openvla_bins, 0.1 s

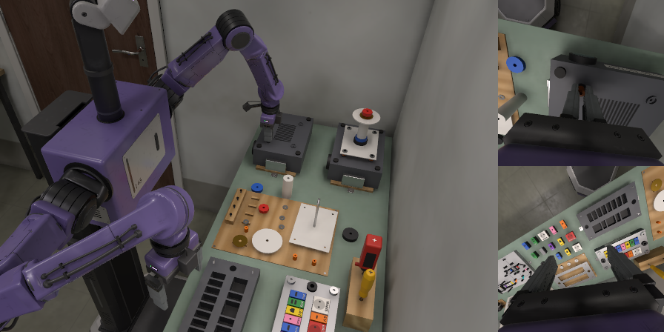R -140 231 820, -1 75 67, 55 -55 63, 94. L 77 -114 1607, -1 75 66, 28 -64 72, 13. Base. Camera 1092, 1 -75 -66

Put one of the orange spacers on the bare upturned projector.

128 128 128 128 128 128 255 128 128 128 128 128 128 0 128 128 128
